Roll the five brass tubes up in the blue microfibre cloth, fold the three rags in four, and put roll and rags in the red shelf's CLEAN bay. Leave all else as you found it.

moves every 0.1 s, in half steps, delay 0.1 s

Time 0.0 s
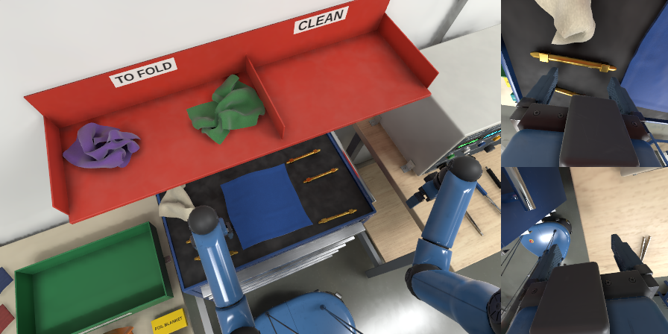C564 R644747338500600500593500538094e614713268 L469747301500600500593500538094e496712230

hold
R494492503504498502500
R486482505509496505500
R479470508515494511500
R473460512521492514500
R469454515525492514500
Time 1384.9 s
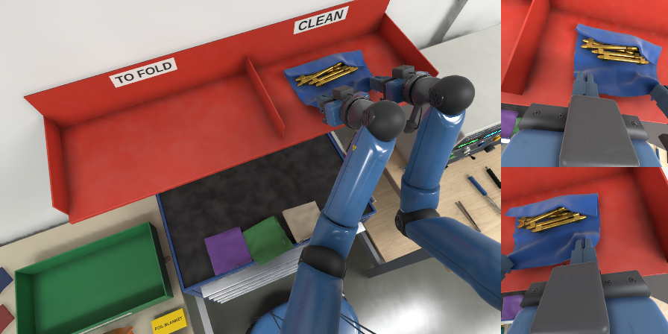C564 R581657386471563572593500538005e603686300 L544655370470563572592500538004e538670271

R505516488504500502500 L505522486504500502500
R503512490 L505516488
hold
hold
R500500500
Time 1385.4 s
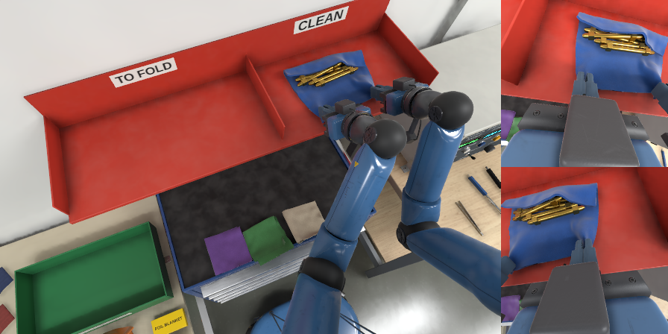C564 R582661383470561574593500538005e605690294 L546660366469561573592501538004e538675266

hold
hold
hold
R502500496502500500500 L500500496502500500500
R502502496502500502500 L501502494
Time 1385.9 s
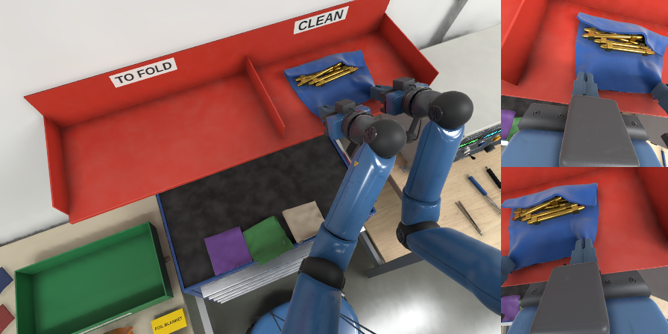C564 R582661383470561574593500538005e605690294 L546660366469561573592501538004e538674266

R501502494502498502500 L501504494
R503502492 L503504492502500500500
R503504492502500502500 L503504492
R503502492502500502500 L503504492502502502500
R503502492 L503502490
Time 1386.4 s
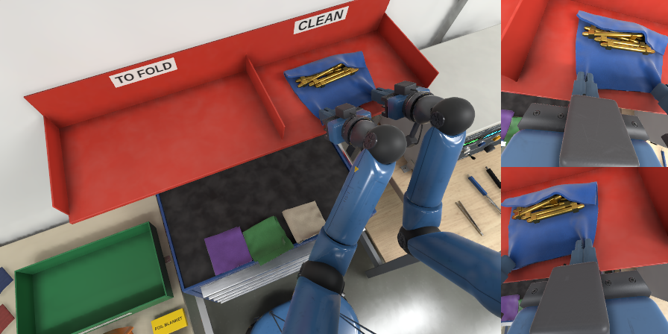C564 R582662381469559575592500538005e605692292 L546662365469559574592500538004e538676265

R505502491 L503502490
R505500490 L503502492
R503500490 L503500490
R503500490 L503500490
R503500490 L503500490
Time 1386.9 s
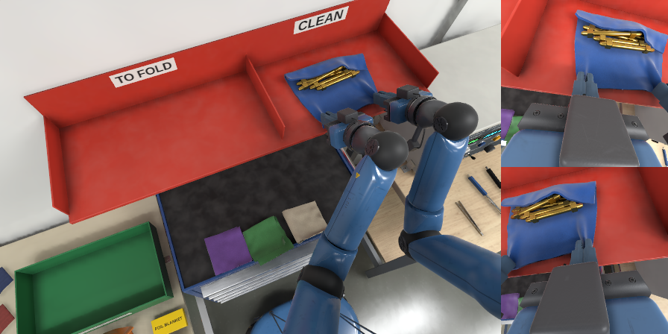C564 R584662379469559575592500539005e606693290 L547662362470559575593500538004e538678263

R503500492 L503500492
L503500494
R502500498
R500500498
hold
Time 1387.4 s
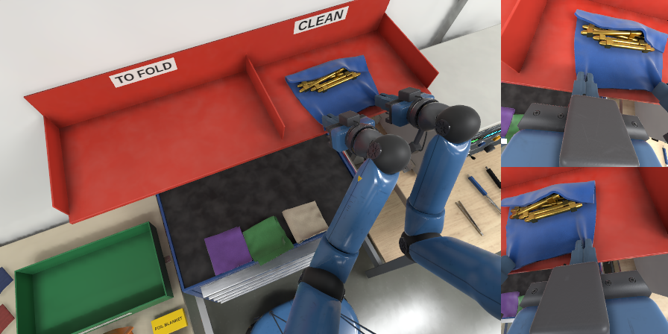C564 R584662377469559575592500538005e607694289 L548662361469559575593500538004e538679262

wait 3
L500498498
hold
hold
R500498500502500500521
hold
R500500498500500500500
hold
